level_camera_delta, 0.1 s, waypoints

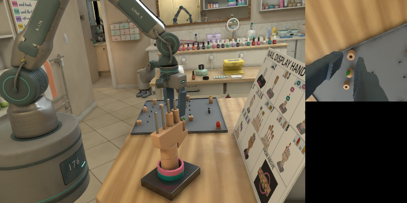R 40 337 835, 0 100 0, -67 0 74, 28. Camera 1291, -3 33 95, 100 10 0

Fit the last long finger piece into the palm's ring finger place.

R501540498501499499500
